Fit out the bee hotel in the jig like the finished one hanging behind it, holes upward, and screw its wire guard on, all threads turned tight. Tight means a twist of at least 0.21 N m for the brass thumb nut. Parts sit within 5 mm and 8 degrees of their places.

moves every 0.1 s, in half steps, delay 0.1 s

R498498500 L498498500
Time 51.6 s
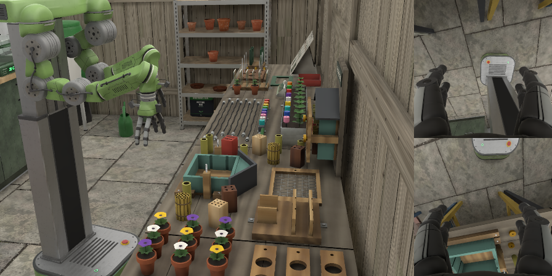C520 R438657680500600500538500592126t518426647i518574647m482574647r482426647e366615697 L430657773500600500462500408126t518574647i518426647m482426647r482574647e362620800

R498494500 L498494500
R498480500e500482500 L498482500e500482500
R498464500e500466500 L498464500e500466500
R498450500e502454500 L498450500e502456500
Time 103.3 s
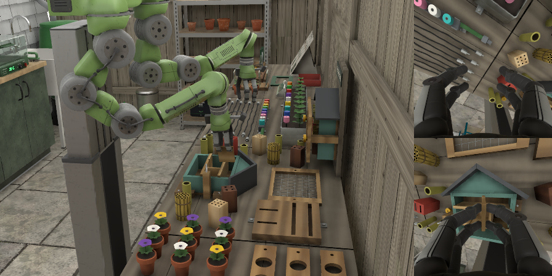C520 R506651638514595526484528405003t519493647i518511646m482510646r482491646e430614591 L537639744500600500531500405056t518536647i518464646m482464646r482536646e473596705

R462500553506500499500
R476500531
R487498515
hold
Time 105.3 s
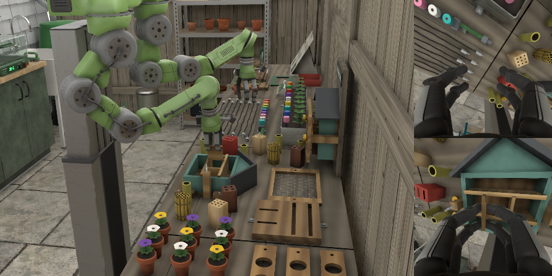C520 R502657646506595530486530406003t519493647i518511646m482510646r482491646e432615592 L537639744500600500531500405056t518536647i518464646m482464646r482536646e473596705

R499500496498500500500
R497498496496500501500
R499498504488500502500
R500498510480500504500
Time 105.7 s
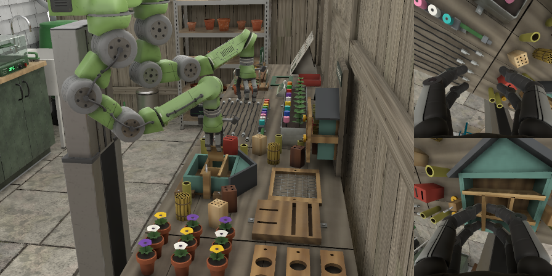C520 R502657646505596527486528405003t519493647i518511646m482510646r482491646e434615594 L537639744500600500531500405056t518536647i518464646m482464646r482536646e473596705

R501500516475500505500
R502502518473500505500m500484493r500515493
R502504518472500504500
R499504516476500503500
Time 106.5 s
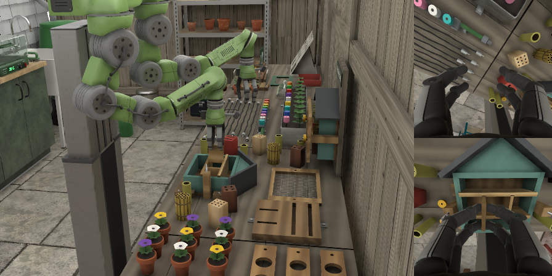C520 R503658651500600500485500401003t519493647i518511646m482510646r482491646e444609603 L537639744500600500531500405056t518536647i518464646m482464646r482536646e473596705

hold
R500510498502500500500
R500520498504498501500
R498528498
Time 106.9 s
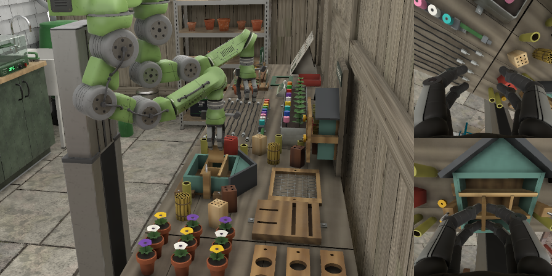C520 R503660651499600501485501401003t519493647i518511646m482510646r482491646e444610603 L537639744500600500531500405056t518536647i518464646m482464646r482536646e473596705

R498534498
R498540498
R498540498
R498532498
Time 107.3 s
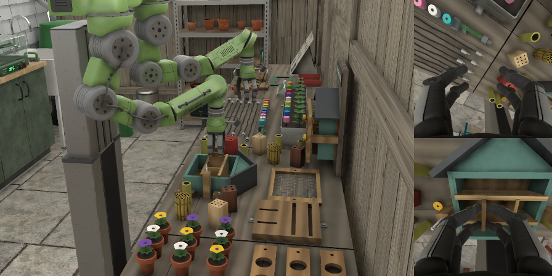C520 R503667651499600501486501401003t519493647i518511646m482510646r482491646e443614602 L537639744500600500531500405056t518536647i518464646m482464646r482536646e473596705

R498522498
R498516498
R498510498
R498504498
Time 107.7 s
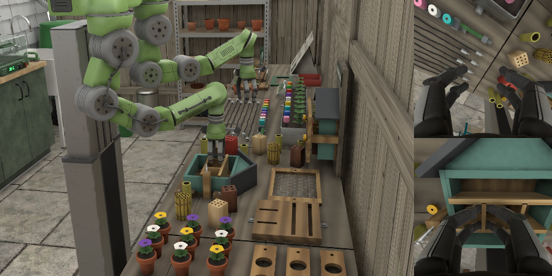C520 R503672651499600501486501401003t519493647i518511646m482510646r482491646e443616602 L537639744500600500531500405056t518536647i518464646m482464646r482536646e473596705

hold
hold
Rt500506498i500491497m500492497r500508497 Lt500501500i500499500m500499500r500501500
Rt500499500i500499500m500499500r500501500
Ri500501500m500501500r500499500
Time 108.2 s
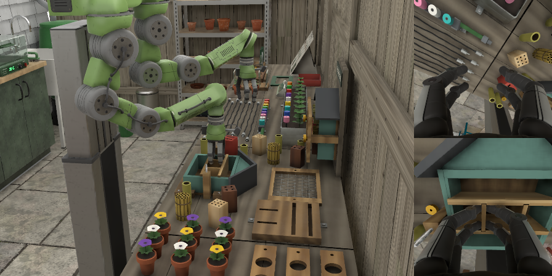C520 R503672651499600501486501401004t519492647i518512647m482510647r482490646e443616602 L537639744500600500531500405057t518537647i518464646m482464646r482536646e473596705

Rt500499500i500502500m500501500r500499500 Li500499500m500499500r500501500
Rt500499499i500502499m500502499r500498499
R500500498t500498500i500503500m500503500r500498500
Rt500490499i500508500m500508500r500492500
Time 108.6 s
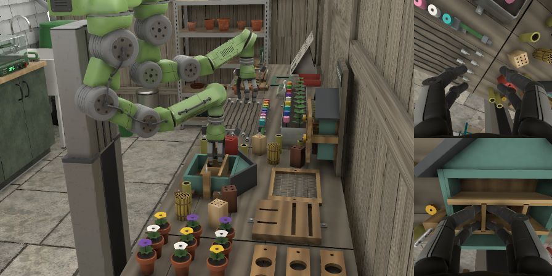C520 R503673651499600501486501401008t519490647i518514646m482513646r482488646e443616602 L537639744500600500531500405058t518537647i518463646m482463646r482537646e473596705

Ri500510500m500506500r500494500
Ri500509500m500503500r500496500
Rt500499500i500507500
R500492498i500502500 L500498492500494500500
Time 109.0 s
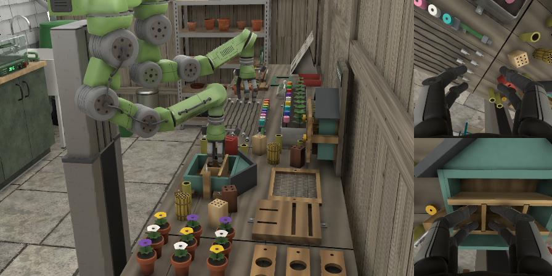C520 R503673651499600501486501401026t519481646i518522646m482518647r482482646e443616602 L537639744500600500531500405058t518537647i518463646m482463646r482537646e473596705

R498478498t500502500i500498500m500496499r500503500 L507498482500486500500
R499452496t500506498i500490498m500490497r500509497 L517498462498472502500
R499424494500504500500t500507497i500487497m500488496r500511496 L529498439499454504500
R500406488500506500500t500498501i500498501m500504501r500496501 L538498423499440504500
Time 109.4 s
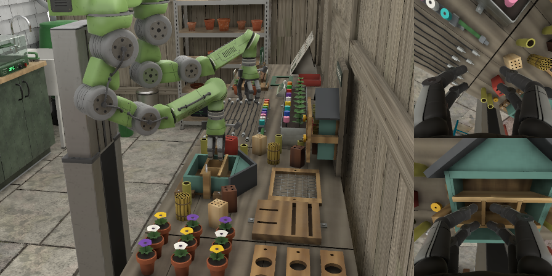C520 R503663651500600502484502401013t519487645i518515644m482510644r482490644e443612602 L541639736498600499550500413058t518537647i518463646m482463646r482537646e476597703

R503400473498508500500 L542498416496432503500
R507408452498508500500e503462493 L542498414495430503500e527498482
R512422428498510500500r500497501e499474486 L544498412495430503500e527492480
R515446411500512502500e496484478 L542498412494430501500e524496479
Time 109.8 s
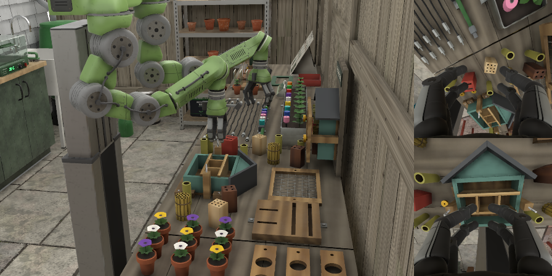C520 R506642639500600502477502403020t519482647i518518646m482518646r482482647e443604600 L552639716497600494589500455058t518537647i518463646m482463646r482537646e482597699

R519468400500512502500e493492477 L542498412494430501500e524498479
R522484394498512500500e493494477 L542500412494428501500e526502478
R521496390496514501500e494496479 L544504414494428499500e512504487
R520500388498514500500 L547516419493428497500
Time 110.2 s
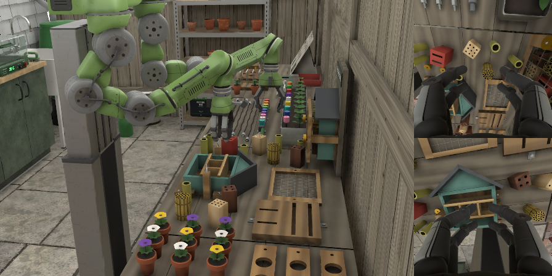C520 R510639619500600502469502405020t519482647i518518646m482518646r482482647e441603595 L560640699500599490600500499058t518537647i518463646m482463646r482537646e487597694

R521502390498514500500 L548530425496428499500
R523502389498516500500e502494491 L546546434495428497500e531570480
R523500389498516500500e517504484 L544562446493428495500e514550489
R521500390498516500500 L541572461495430495500
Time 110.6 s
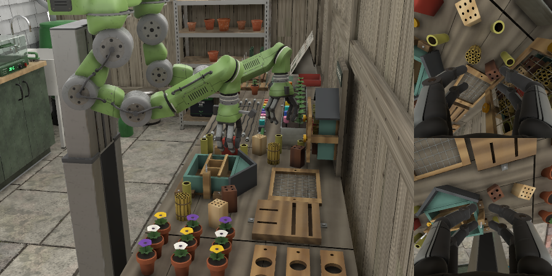C520 R516639593500600502457502410020t519482647i518518646m482518646r482482647e442603591 L572651684507599488583501555058t518537647i518463646m482463646r482537646e492606690

R521500392498516498500 L534574475495434495500
R517500391498516498500 L524566487497446495500
R513500391498516500500 L515546495497462495500
R503500391498516500500 L506526499499478496500
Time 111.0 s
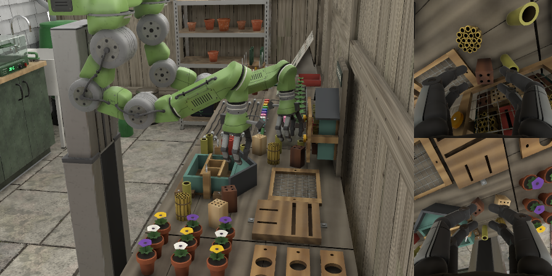C520 R519639573500600502448502414020t519482647i518518646m482518646r482482647e448602587 L577663681513599489561501579058t518537647i518463646m482463646r482537646e493612688

R493500391498516498500
R476498393498516498500
R463498395498516500500 Le509524502
R450500404498516500500
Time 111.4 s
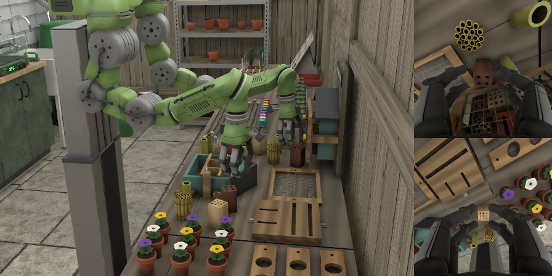C520 R514639547500600502437502422020t519482647i518518647m482518646r482482647e449601581 L578664681514598490558500582058t518537647i518463646m482463646r482537646e492614688

R441500408498514500500
R431500412498514500500
R429500418498514500500
R425500421498514500500
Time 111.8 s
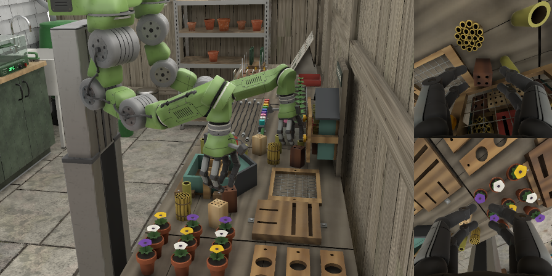C520 R502640530501600502430502428020t519482647i518518647m482518646r482482647e445601577 L578664681514598490558500582058t518537647i518463646m482463646r482537646e492614688

R425500419498514500500
R427500419498512500500
R427500419498512502500
R424498417498512502500
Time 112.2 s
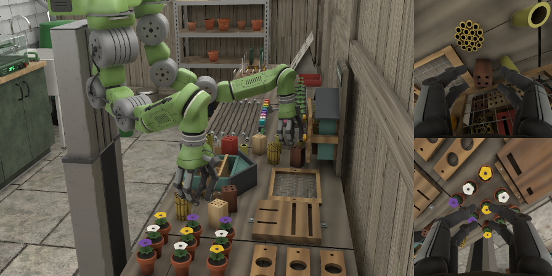C520 R484640510501600501423501437020t519482647i518518647m482518646r482482647e442599572 L578664681514598490558500582058t518537647i518463646m482463646r482537646e492614688

R424498417498510500500 Le508516500
R429500422498510500500 Le508516500
R432500426498508500500
R443498438498506500500
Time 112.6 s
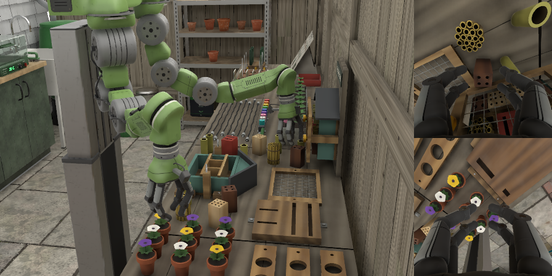C520 R471640495501600501419502441020t519482647i518518647m482518646r482482647e441598563 L578664681514598490558500582058t518537647i518463646m482463646r482537646e493615688

R459498459498504500500
R477498478
hold
hold
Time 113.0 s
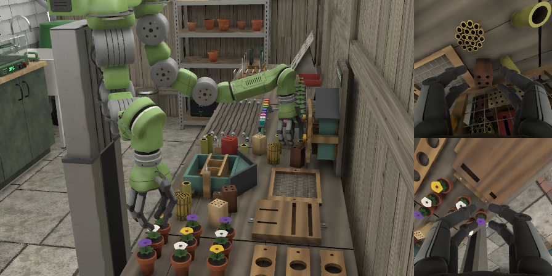C520 R465640489501600501418501443020t519482647i518518647m482518646r482482647e440597559 L578664681514598490558500582058t518537647i518463646m482463646r482537646e493615688

hold
R498498502
hold
L498498502
R499498504
L501500504
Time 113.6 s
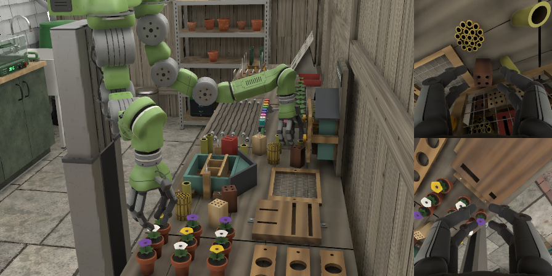C520 R465640489501600500418501443020t519482647i518518647m482518646r482482647e440597559 L578664681514598490558500582058t518537647i518463646m482463646r482537646e493615688

hold
hold
hold
L498506498
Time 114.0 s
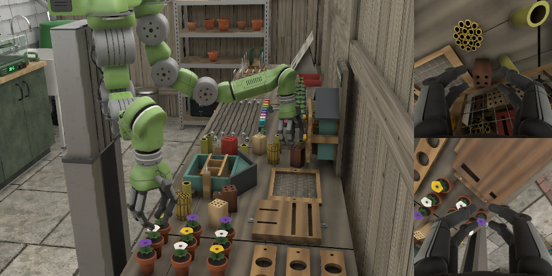C520 R465640489501600500418501443020t519482647i518518647m482518646r482482647e440597559 L578665681514598490558500582058t518537647i518463646m482463646r482537646e493615688

L500516498498498500500
L503528495
L505536497500498500500
L504532497
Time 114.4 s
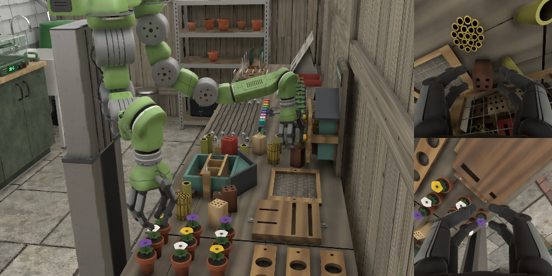C520 R465640489501600500418501443020t519482647i518518647m482518646r482482647e440597559 L579671680514599490557501582058t518537647i518463646m482463646r482537646e494616688

L502522500
hold
L498502500
hold
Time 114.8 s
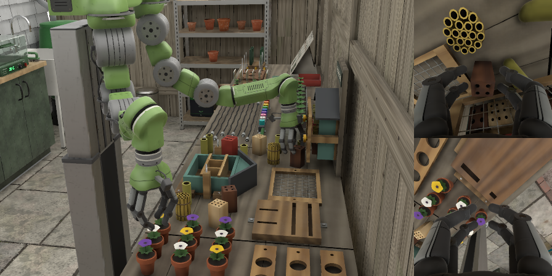C520 R465640489501600500418501443020t519482647i518518647m482518646r482482647e440597559 L579673680514598490557500582058t518537647i518463646m482463646r482537646e494617687

hold
Lt500497500i500503500m500503500r500497500
Lt500491500i500508500m500508500r500492500
Lt500488500i500512500m500512500r500488500
Lt500496499i500506499m500506499r500494499
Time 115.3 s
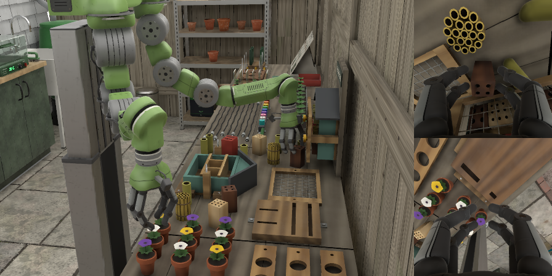C520 R465640489501600500418501443020t519482647i518518647m482518646r482482647e440597559 L580673680514598490557500582043t518529647i518470647m482470647r482530647e494617687

Lt500499500i500501500m500501500r500499500
Lt500499500i500500501m500501500r500499500
Lt500493499i500508499m500509499r500491499
Lt500488497i500516496m500517496r500483496
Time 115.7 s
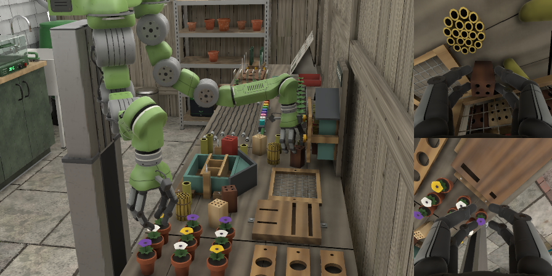C520 R465640489501600500418501443020t519482647i518518647m482518646r482482647e440597559 L580673680514598490557500582031t518524646i518476646m482472647r482529647e494617687

Lt500487495i500520493m500521493r500479493
Lt500492497i500513495m500520494r500480494
Lt500508503i500489504m500504500r500496500
L494494501r500495500
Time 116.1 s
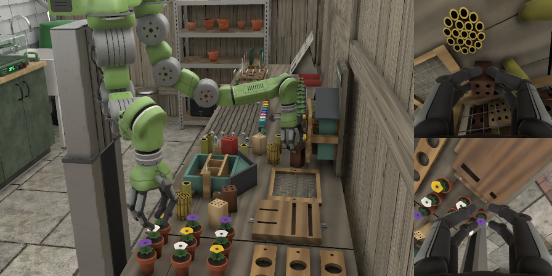C520 R465640489501600500418501443020t519482647i518518647m482518646r482482647e440597559 L580673680514598490557500582020t518519645i518484644m482471647r482529647e494617687

L489490498m500505500
L478492490i500495501m500507499r500493499
L471496485m500508499r500492499
L473502489m500509499
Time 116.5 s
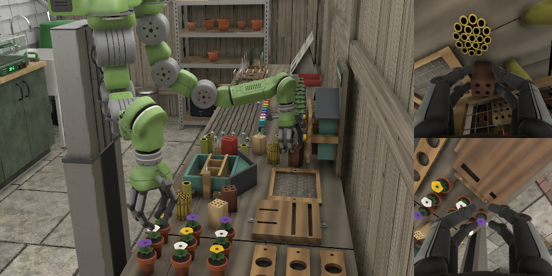C520 R465640489501600500418501443020t519482647i518518647m482518646r482482647e440597559 L575672677514598490557500582033t518524646i518476647m482471648r482528647e490619687

L485506495r500491498
L494504499m500510498r500490498
Lm500511497r500489498
hold
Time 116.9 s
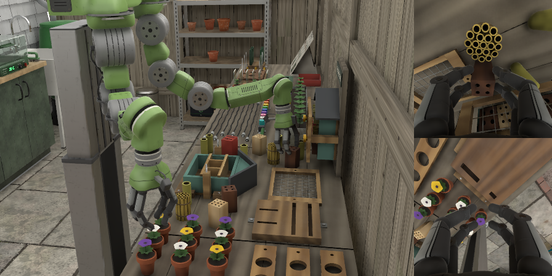C520 R465640489501600500418501443020t519482647i518518647m482518646r482482647e440597559 L574673677514598490557500582033t518524646i518475647m482472648r482528648e488619686

Lm500512497r500488497
Lr500487497
L498500502m500513497e500508500
Lm500514496r500486496e500508500
Lr500485496
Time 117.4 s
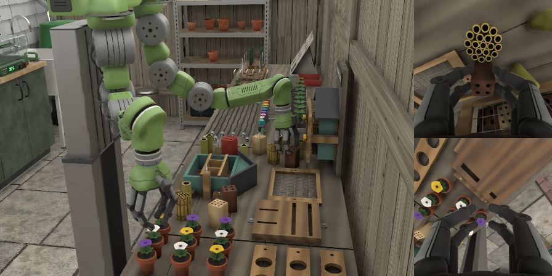C520 R465640489501600500418501443020t519482647i518518647m482518646r482482647e440597559 L574673677514598490557500582033t518524646i518475647m482472647r482528647e488620686

Lt500506500i500494500m500508497r500491497
Lt500511500i500489500m500502497r500497497
Lm500501497r500499497
Lm500500498r500500498
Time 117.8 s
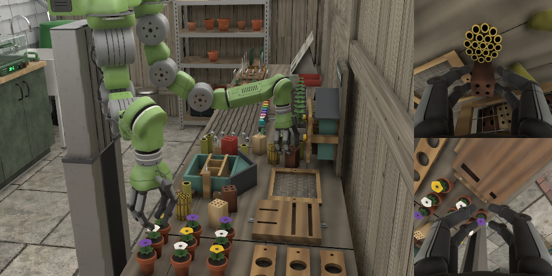C520 R465640489501600500418501443020t519482647i518518647m482518646r482482647e440597559 L574673677514598490557500582052t518534646i518466647m482470645r482529645e488620686

Lm500500499r500501499
Lm500499500r500502500
L498492502m500498500r500503500
L498482502m500497501r500504501
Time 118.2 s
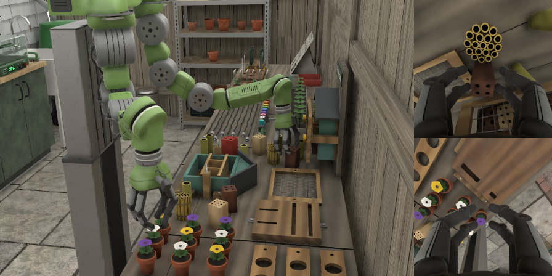C520 R465640489501600500418501443020t519482647i518518647m482518646r482482647e440597559 L574672677514598490557500582054t518535646i518465647m482469645r482531645e488620686

L502466500503500505500m500496502r500504502
L509450494511500516500m500496501
L516452489514500520500r500502501
L522470485511500516500m500499500
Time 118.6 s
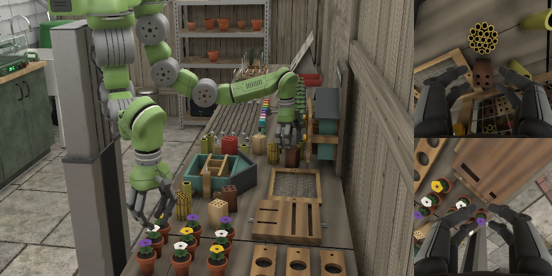C520 R465640489501600500418501443020t519482647i518518647m482518646r482482647e440597559 L576664675504600497557500582054t518535646i518465647m482465646r482535647e496613684

L516490489508500511500
hold
hold
hold
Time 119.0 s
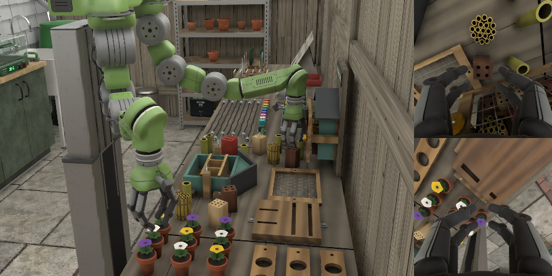C520 R465640489501600501418501443020t519482647i518518647m482518646r482482647e440597559 L578663674501600500557500582054t518535646i518465647m482465646r482535647e501609682

L496498503
hold
Lt500502500i500498500m500498500r500502500
L498506500
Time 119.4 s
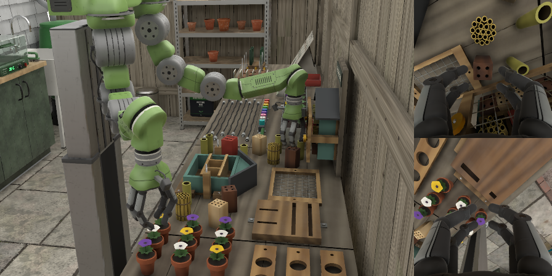C520 R465640489501600500418501443020t519482647i518518647m482518646r482482647e440597559 L578663674501600500557500582055t518536646i518464647m482464646r482536647e501609682

L498516500t500502500
R496498503 L496528503
L498532502500500500500
L498528502
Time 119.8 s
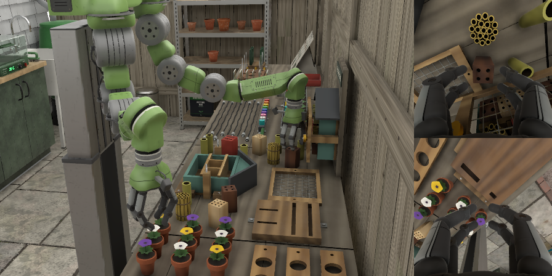C520 R465640489501600500418501443020t519482647i518518647m482518646r482482647e440597559 L578669674500600500557500582058t518537646i518463647m482463646r482537647e501611682

L498520502
L498510502
hold
hold
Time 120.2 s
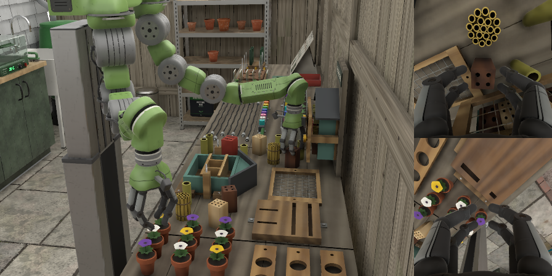C520 R465640489501600500418501443020t519482647i518518647m482518646r482482647e440597559 L578671674501600500557500582058t518537646i518463647m482463646r482537647e501612682

hold
Lt500495500i500506500m500505500r500494500
Lt500489500i500511500m500511500r500489500
Lt500488500i500512500m500512500r500488500
Lt500498500i500504499m500503500r500496499
Lt500495499i500509498m500508499r500491498
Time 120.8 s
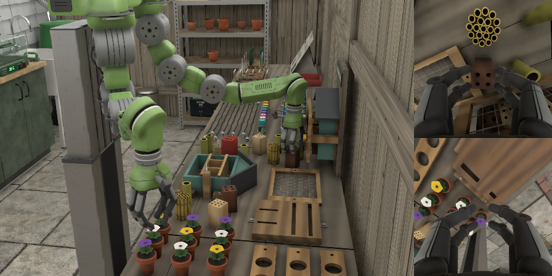C520 R465640489501600500418501443020t519482647i518518647m482518646r482482647e440597559 L578671674501600500557500582042t518529647i518471647m482471647r482529647e501612682

Lt500490497i500515496m500514496r500485496
Lt500488496i500517495m500517495r500483495
Lt500489497
L496492499
L491480496
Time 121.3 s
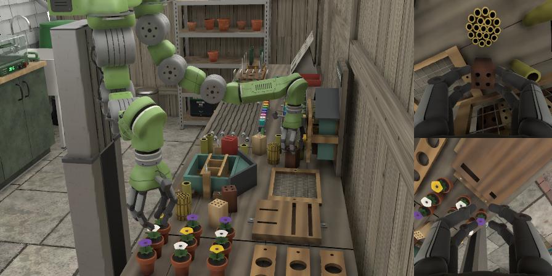C520 R465640489501600500418501443020t519482647i518518647m482518646r482482647e440597559 L578671674500600500557500582040t518528646i518472646m482472646r482528646e500612682

L482466491
L475456487
L468442482
L463422477
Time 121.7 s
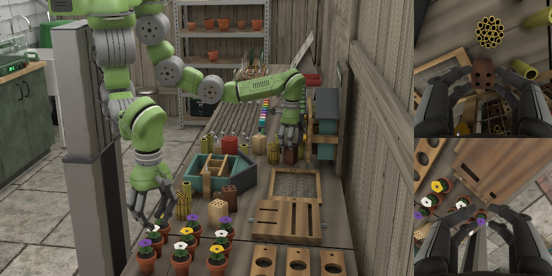C520 R465640489501600500418501443020t519482647i518518647m482518646r482482647e440597559 L573662671501600500557500582040t518528646i518472646m482472646r482528646e497612681

L454418473
L439428469500498502500
L422450465498494502500
L409472461498492502500
